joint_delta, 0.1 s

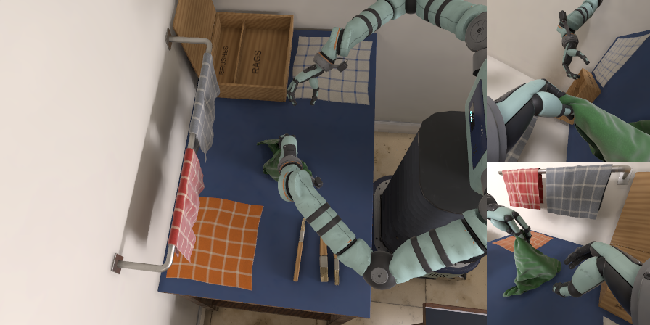R joints 43 58 -36 110 76 -49 71, 533 -133 163, -1 66 -75, 99 9 6, 40, tips 13 13 104, 18 65 105, 4 66 105. L joints 59 38 -42 84 112 -53 -42, 576 16 164, 27 -41 -87, -7 89 -44, 0, tips 12 -40 105, 20 -42 105, 3 -36 104. Torso joints 236. Base. Camera 519 560 1364, 13 -37 -92, -99 -12 -9

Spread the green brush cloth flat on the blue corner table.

R513500491507484471526499t500499500i500500500m500500500 L467509488548432546514500t503481492i495514494m501504498 B500500500
